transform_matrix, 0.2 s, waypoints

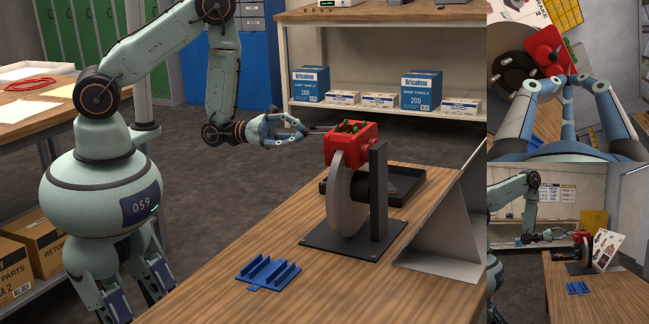R 444 225 272, 100 5 7, 0 -82 57, 7, tips 0 -11 146, 9 5 146, -11 7 146. Base. Camera 1156 -986 749, -56 75 -36, 82 56 -10
matrix: -0.089 0.000 0.996 0.444 0.564 -0.824 0.051 0.225 0.821 0.566 0.073 0.272; gripper: 0.007; thumb: 0.000 -0.011 0.146; index: 0.009 0.005 0.146; middle: -0.011 0.007 0.146
base: 0.000 0.000 0.000

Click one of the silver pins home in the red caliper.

matrix: -0.089 0.000 0.996 0.443 0.564 -0.824 0.050 0.225 0.821 0.566 0.074 0.277; gripper: 0.005; thumb: 0.000 0.005 0.137; index: -0.012 -0.008 0.130; middle: 0.011 -0.006 0.131
